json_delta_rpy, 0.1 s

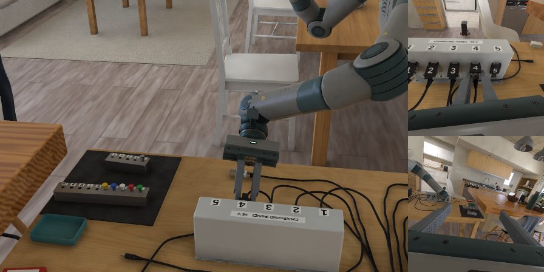R 566 -103 377, 32 95 -7, 94 -31 14, 128. L 473 743 68, 0 86 -51, 99 8 14, 23. Camera 371 1614 761, 18 -85 -50, -98 -19 -3

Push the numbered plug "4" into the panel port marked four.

{"left": {"position": {"x": 0.2, "y": -4.4, "z": 0.1}}}
